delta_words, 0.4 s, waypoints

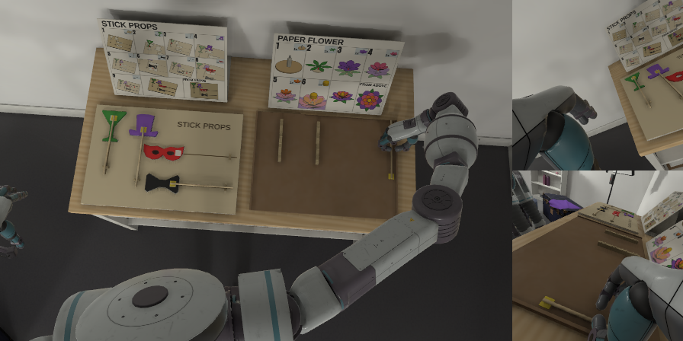R 508 1477 439, -3 96 -27, -100 -1 7, 1, tips 24 43 133, 27 74 135, 8 55 93. L -658 1233 157, 0 100 0, 13 0 -99, 119, tips 21 14 152, 30 -130 154, 6 -130 154. Base. Camera 1504, 1 97 24, 100 -1 0

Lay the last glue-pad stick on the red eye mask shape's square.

R left 1 down 16 away 2 tipnear 1 ccw 1 tipright 1 open 1t500500500i500500500m500500499 L near 1 B500500500
